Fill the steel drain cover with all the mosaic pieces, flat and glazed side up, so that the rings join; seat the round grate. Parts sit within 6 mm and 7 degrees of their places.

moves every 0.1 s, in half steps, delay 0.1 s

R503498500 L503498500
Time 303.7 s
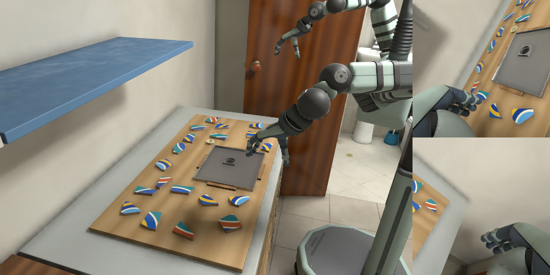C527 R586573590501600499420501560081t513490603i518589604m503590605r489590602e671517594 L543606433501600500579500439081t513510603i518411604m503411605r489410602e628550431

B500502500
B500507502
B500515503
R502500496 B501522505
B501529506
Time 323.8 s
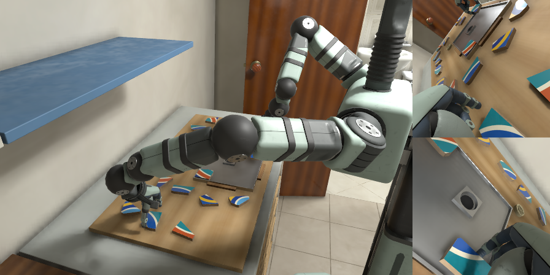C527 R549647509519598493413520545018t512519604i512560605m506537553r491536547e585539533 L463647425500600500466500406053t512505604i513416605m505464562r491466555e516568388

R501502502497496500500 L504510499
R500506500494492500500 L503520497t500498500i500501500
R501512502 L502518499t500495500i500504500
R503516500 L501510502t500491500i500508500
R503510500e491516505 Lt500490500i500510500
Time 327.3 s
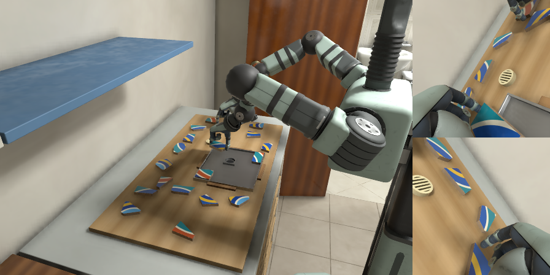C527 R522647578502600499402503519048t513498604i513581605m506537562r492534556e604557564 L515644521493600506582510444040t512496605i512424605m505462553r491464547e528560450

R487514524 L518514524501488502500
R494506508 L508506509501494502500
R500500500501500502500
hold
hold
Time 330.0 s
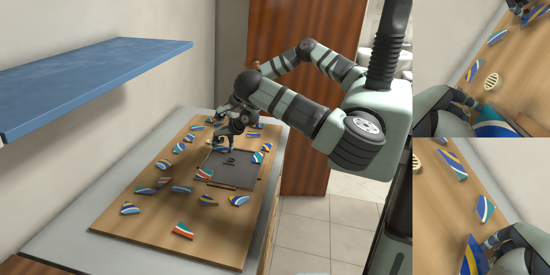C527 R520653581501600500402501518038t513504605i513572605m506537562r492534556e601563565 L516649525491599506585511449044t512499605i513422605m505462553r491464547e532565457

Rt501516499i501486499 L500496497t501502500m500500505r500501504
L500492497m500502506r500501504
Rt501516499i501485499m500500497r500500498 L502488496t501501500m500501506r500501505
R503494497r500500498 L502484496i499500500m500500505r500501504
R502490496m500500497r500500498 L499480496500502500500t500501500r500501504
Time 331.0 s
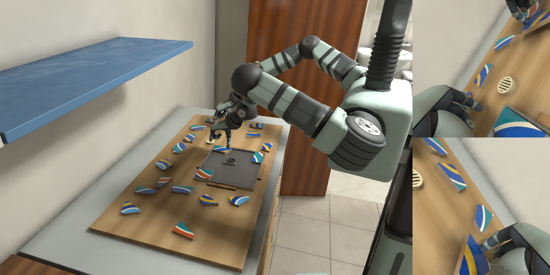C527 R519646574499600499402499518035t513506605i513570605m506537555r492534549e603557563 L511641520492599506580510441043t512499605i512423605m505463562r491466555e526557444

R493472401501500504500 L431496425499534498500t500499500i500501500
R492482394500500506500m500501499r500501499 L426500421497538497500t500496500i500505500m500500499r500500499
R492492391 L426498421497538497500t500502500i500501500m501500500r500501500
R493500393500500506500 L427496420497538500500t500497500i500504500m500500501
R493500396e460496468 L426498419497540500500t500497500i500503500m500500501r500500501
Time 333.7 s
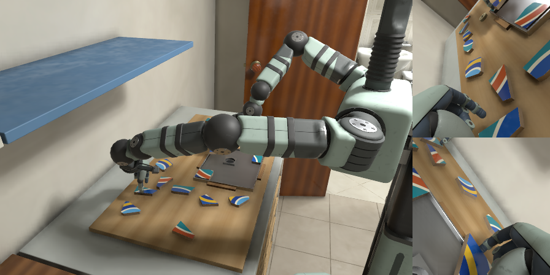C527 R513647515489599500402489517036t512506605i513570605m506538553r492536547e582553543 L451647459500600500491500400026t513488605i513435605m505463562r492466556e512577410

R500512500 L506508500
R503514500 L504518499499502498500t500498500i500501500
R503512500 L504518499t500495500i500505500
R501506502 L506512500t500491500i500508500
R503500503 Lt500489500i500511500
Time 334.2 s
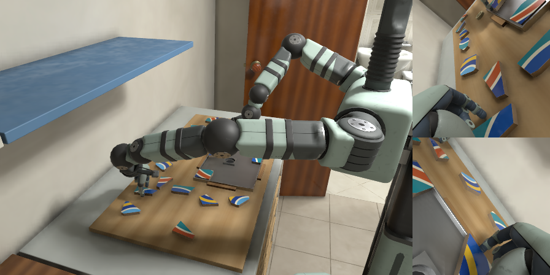C527 R513650515490599500402490517036t512506605i513570605m506538553r492536547e581555543 L451651459501600499490499401020t513483605i513439605m505463562r492466556e512581411

R501498504t501512499i501489499 L506498500t500498500i500502500r500500499
R501498504t500504500i500496500 Lt500494499i501506499m500500499r500500498
R501500504t500499500i500501500 Lt500489497i501511497m500500497r500500497
R503500503 Lt501486496i502513496
Rt500499500i500501500 Lt501485496i502514496m500500497r500500498
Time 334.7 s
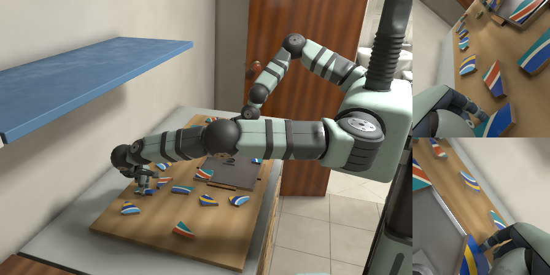C527 R512651516490599500402490517038t512504604i513572605m506538553r492536547e581555543 L451651459500600499490499401013t513478604i513443605m505463560r492466553e512581411

Lm500500497r500500498
Rt500497500i500503500 Lr500500498
Rt500496500i500504500 L504494499m500500497r500500498
R503496500t500498500i500504500m500499503r500499503 L506488500501498502500
R503492500m500500505r500498505 L511478507500494500500m500500498r500500498
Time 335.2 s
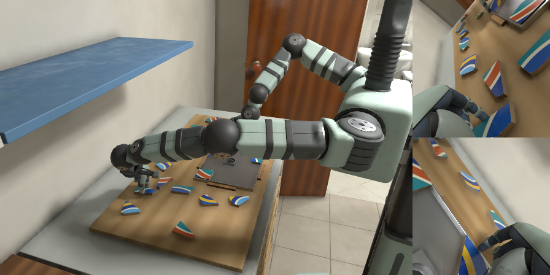C527 R512650516490599500402490517043t512501604i512576605m506538554r492535547e581555543 L451650459500600500490500400013t513478604i514443605m505463556r492466551e512580411

R503488500m500500505r500499507 L517468511500486500500
R504484502m500500505r500499505 L531464521500474500500m500499498r500499498
R506480500m500499504r500500504 L544464531500464500500e512444458
R507474502500494500500m500499504 L558464540500452500500
R511470504500488500500t500502500i500499500 L566468547500444500500
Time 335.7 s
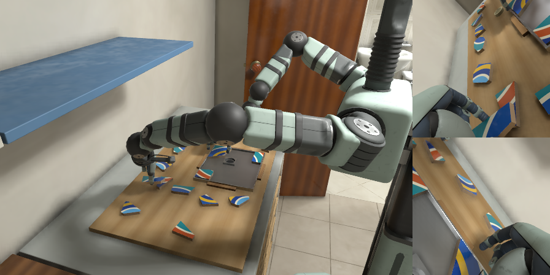C527 R513646516490599499402490516043t512501604i512576605m506537561r492534555e583552544 L460642465501600500520500402013t513478604i514443605m505462553r492465548e515565400

R519472507499476498500t500505500i500495500e533492533 L570480551500440500500t502486496r500499499
R526478509499464498500 L572492554500440500500
R532488513500454500500t500504500i500495500 L572498554498440501500
R536494514502446499500t500504500i500497500 L569498554498438501500
R540498513500440497500t500501500 L571500553500436500500
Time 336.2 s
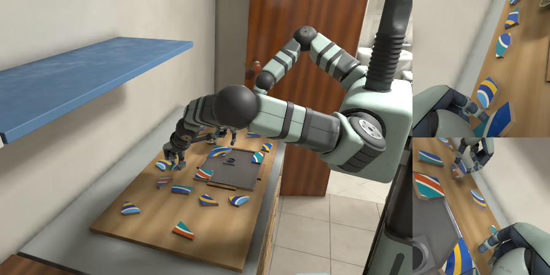C527 R521641519493600496404492474034t512507604i513570605m506537562r492534555e595550554 L481640481500600499574500433013t514478604i514443605m505462553r491464547e517556404

R542500512500438497500t501505500i501494500m500500499r500500499 L571500553500436500500e507486601
R540500513502440499500t500501500i500499500m499500500r499500500 L570506551500438500500
R540498513503440500500t500504500i500496500r499500500 L567514548500440500500
R540498513503438497500t500499500i500503500r500500501 L558520540500448500500
R539500512503438497500i500502500 L548524532500456500500
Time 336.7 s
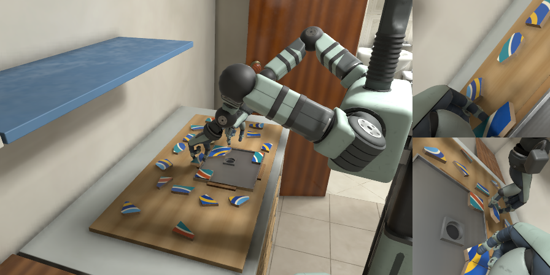C527 R532641523497600494435494424030t513510604i513568605m505537562r491534555e602551560 L499643494499600499598501481013t514478604i514443605m505462553r491464547e522555435

R539500509502440499500t500499500e496506501 L532520520500468500500
R541498508503440500500e492502496 L521516509500482500500e518512543
R541500508504440499500e484496487 L510508502500492500500e510504521
R539498509503438497500 Le504502507
R539498509502438499500
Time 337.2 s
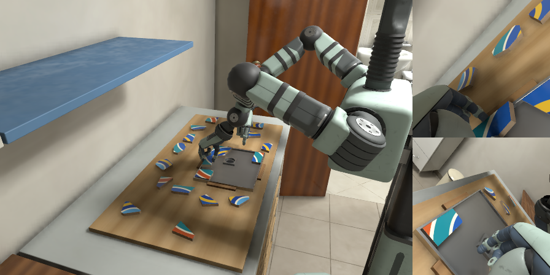C527 R542641525500600495482495402031t513509604i513569605m505537562r492534556e600550558 L502646496499600499600501493013t514478604i514443605m505462553r491464547e527557446

R540500510503440500500
R540498510503440500500
R540498510503440500500
R539500509503440500500
R539500509503440500500
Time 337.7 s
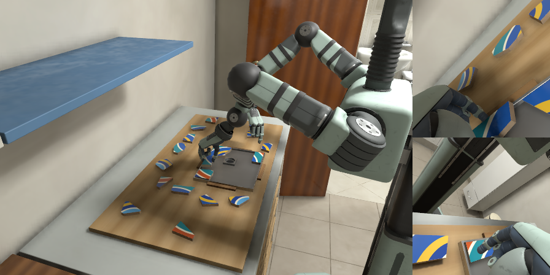C527 R552641529501600497539497408031t513509604i513569605m505537562r492534556e592544548 L502646496499600499600501493013t514478604i514443605m505462553r491464547e527557446

R539508509503440500500
R539516509501442502500
R533522508501450502500
R526524506501460502500
R521522503501472502500
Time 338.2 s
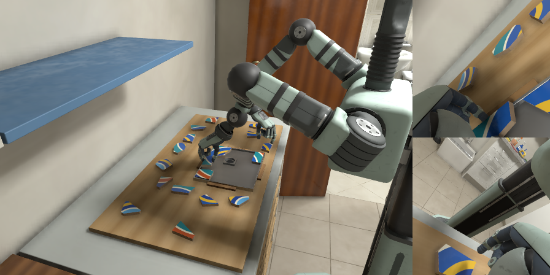C527 R562646532501600499579499439031t513509604i513569605m505537562r492534556e583542532 L502646496499600499600501493013t514478604i514443605m505462553r491464547e527557446

R513516502501482502500
R506508500
R504502499
hold
hold
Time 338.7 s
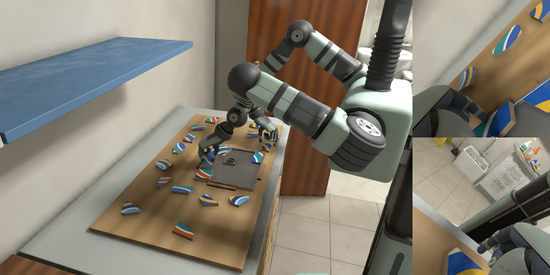C527 R563648532500600499583499445031t513509604i513569605m505537562r492534556e581542529 L502646496499600499600501493013t514478604i514443605m505462553r491464547e527557446

hold
hold
R500498497 L500500497
L499500496
R502500496 L499500496
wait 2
R502498499
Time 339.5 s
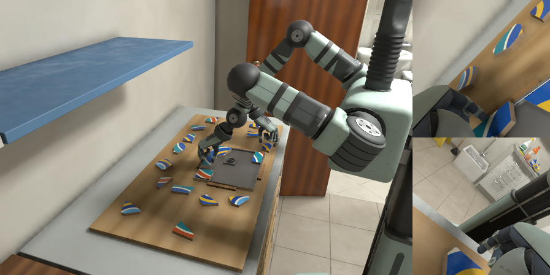C527 R563648532500600499583499445031t513509604i513569605m505537562r492534556e581542529 L502646496499600499600501493013t514478604i514443605m505462553r491464547e526558445

R502502499 L506498498502502512500e514494517
R499514498e485518494 L512498498501506536500e546482555
R499520498t500504500i500497500 L513498497501508544500e559488570
R502516499500500500500t500507500i500493500 L509500498501504526500e536500543
R502508499t500510500i500490500 L503506500
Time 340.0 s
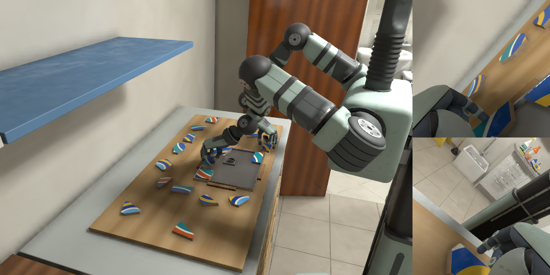C527 R563652532500600499583499445027t513512605i513566605m505537562r492534556e579545528 L503646496476597500596524489013t514478604i514443605m505462553r491464547e536555456

Rt500504500i500495500 L499512498
R500500497t500505499i500495499m501500499r500500499 L499514496
Rt501509498i501490498m501500497r500500497 L502508496
Rt501514497i501486497 L502504499t500493498i500508498
Rm500500497 L497502497t500499500i500501500
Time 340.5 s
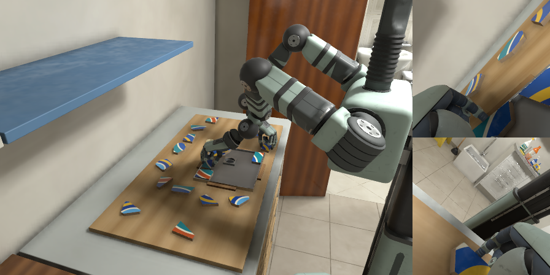C527 R563652532500600499583499445018t513518604i513560605m506537560r492534554e578545529 L502649496476597500596524489013t514478604i513443605m505462553r491464547e536557457

Rt501514497i502486497m500500497r500500498 L496500495t500501500i500499500
Rr500500498
R500496497m500500497r500500498 Lt500501500i501499500
R502494499r500500498
R500486497500502500500 Lt499503500i500498500
